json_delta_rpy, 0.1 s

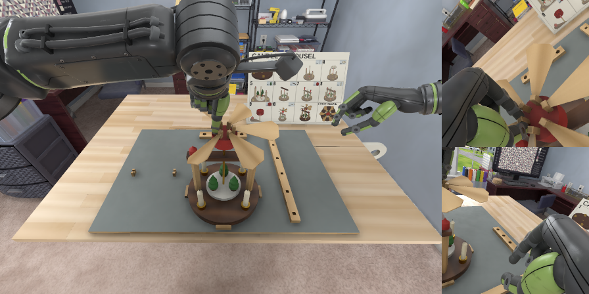R 472 -286 239, -2 55 -83, 71 59 37, 4, tips 15 33 124, 15 61 125, 6 44 74, -10 41 66, -22 39 59. L 445 11 260, 5 7 -100, -100 0 -5, 0, tips 16 -37 124, 17 -55 126, 7 -45 63, -10 -43 56, -22 -42 51. Base. Head 0 42. Camera 106 -2 500, 74 0 -67, 0 -100 0

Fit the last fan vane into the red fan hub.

{"left": {"position": {"x": -0.4, "y": -0.1, "z": 0.0}, "thumb": {"thumb_x": -0.5, "thumb_y": 5.6, "thumb_z": 1.5}, "index": {"index_x": -0.6, "index_y": -6.0, "index_z": 2.0}}}
